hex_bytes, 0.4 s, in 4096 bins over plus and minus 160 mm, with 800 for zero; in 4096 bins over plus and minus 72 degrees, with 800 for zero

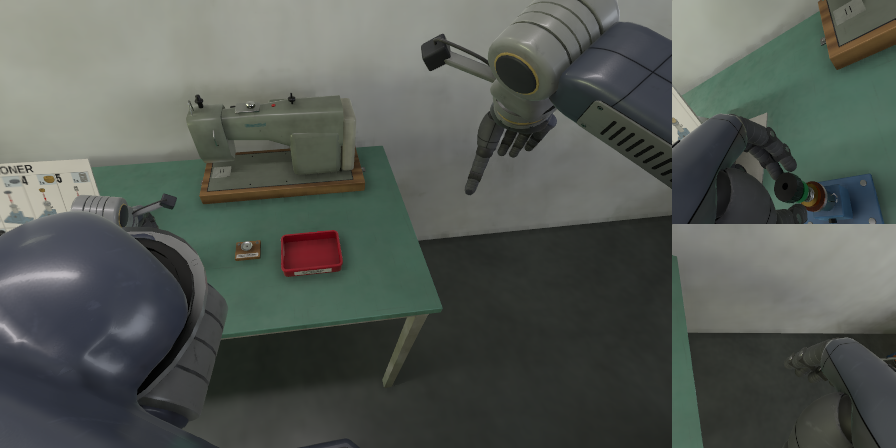R 226 307 382, 0 100 0, 58 0 82, 96, tips 15 -12 123, 21 106 124, 4 106 125, -13 107 122, -28 104 102. L -444 613 474, 0 100 -1, 47 -1 -88, 30, tips 15 -25 124, 24 -69 125, 6 -69 125, -10 -40 62, -22 -39 56. Camera 751, 0 76 65, 100 0 0

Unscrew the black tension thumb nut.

8027FF8008008008000008008008008008008008008008008008008008008008007EC8058077F57FCC02AD880080080080080080080080080080180582080C800811
